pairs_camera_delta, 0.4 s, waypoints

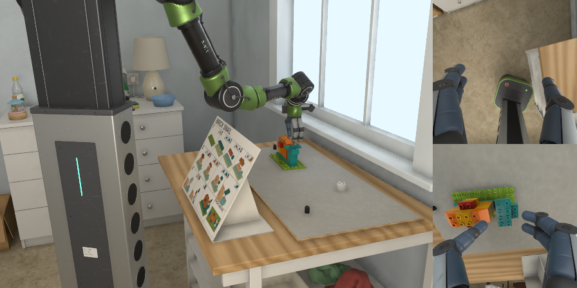R 308 -29 1690, 4 95 32, 19 30 -93, 56, tips 0 -38 141, 12 36 143, -12 36 142. L -434 -159 1801, -1 87 49, 100 4 -5, 126, tips 0 75 145, 12 -74 147, -12 -74 147. Base. Camera 634, -4 -95 -30

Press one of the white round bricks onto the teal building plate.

R: position x=+0 y=+0 z=+0 rotation rx=+0.0 ry=+0.0 rz=+0.1 grip=+70 thumb thumb_x=+0 thumb_y=-37 thumb_z=+4 index index_x=+0 index_y=+38 index_z=+4 middle middle_x=+0 middle_y=+38 middle_z=+4 | L: position x=+0 y=+0 z=+0 rotation rx=-0.1 ry=+0.0 rz=+0.0 | base forward=+0 left=+0 turn_left=+0.0
